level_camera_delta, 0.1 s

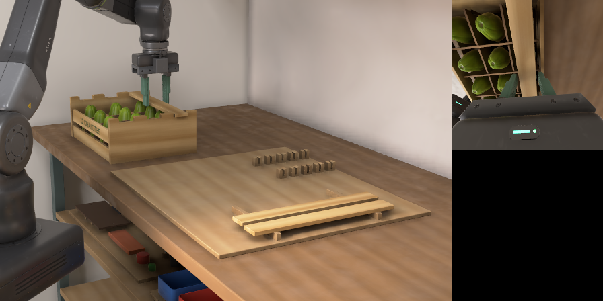R -176 397 1895, 0 100 0, 88 0 48, 44. Camera 505, 0 27 96, 100 -1 0

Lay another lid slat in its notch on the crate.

R509466480500511500500
